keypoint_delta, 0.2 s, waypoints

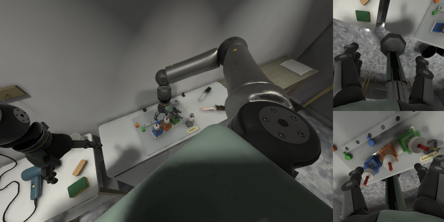R -2 652 435, 4 100 0, 99 -4 12, 122, tips 0 -70 145, 23 99 132, 0 69 147, -23 98 133. L -309 421 109, 0 100 0, 78 0 63, 126, tips 0 76 145, 23 -74 147, 0 -74 147, -23 -74 147. Base. Head -39 53. Camera 802, 0 80 60, 100 0 0

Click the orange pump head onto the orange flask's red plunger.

R490482501518498502482500496t500510499i500503498m500489499r500504496 L500500500501500500501501500 B500500500
